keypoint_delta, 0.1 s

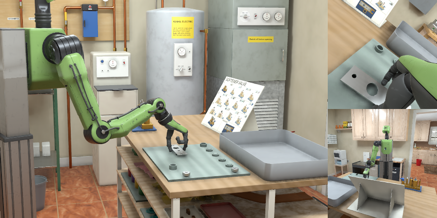R 61 555 2047, 0 100 -1, 96 0 29, 30, tips 15 16 125, 15 78 125, 6 44 74, -10 40 66. Base. Camera 1401, 0 18 98, 100 0 0

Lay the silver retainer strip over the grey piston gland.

R500500500506500502495500498t500504500i500495500r500500500 B500500500
